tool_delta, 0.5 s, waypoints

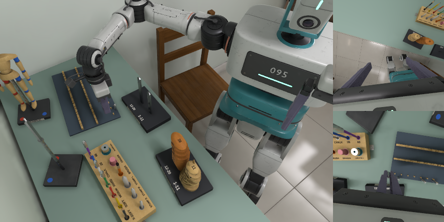R -236 780 601, 2 100 -2, -44 2 90, 10. L 330 467 283, 0 100 0, -86 0 51, 128. Base. Camera 884, 0 80 60, 100 0 0

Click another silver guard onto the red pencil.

R549322444501501500490 L500500500 B500500500
